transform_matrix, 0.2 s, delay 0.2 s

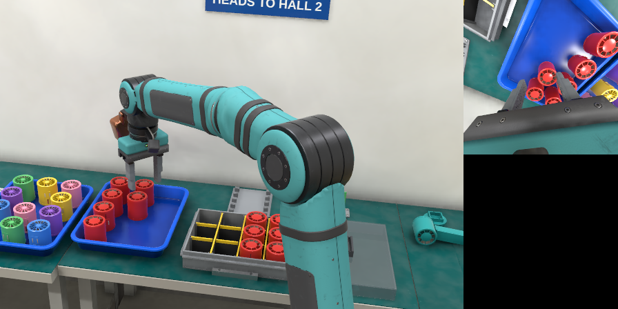R 712 292 108, 1 -1 -100, -45 90 -1, 60. Camera -534 341 806, 87 -18 -45, -18 -98 4
matrix: -0.895 -0.445 0.006 0.712 -0.445 0.895 -0.005 0.292 -0.003 -0.007 -1.000 0.108; gripper: 0.060

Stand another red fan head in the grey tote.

matrix: -0.896 -0.444 0.008 0.721 -0.444 0.896 0.002 0.310 -0.008 -0.002 -1.000 0.095
